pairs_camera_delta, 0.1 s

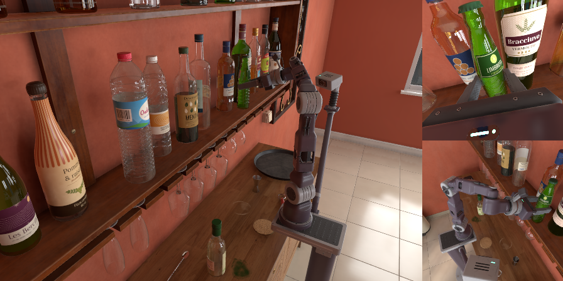R 151 -253 1315, -79 10 61, 53 -38 75, 57. Camera 964, 0 -89 -45

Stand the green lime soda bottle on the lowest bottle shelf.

position x=+0 y=-1 z=-1 rotation rx=+0.1 ry=-0.1 rz=+0.1 grip=-10
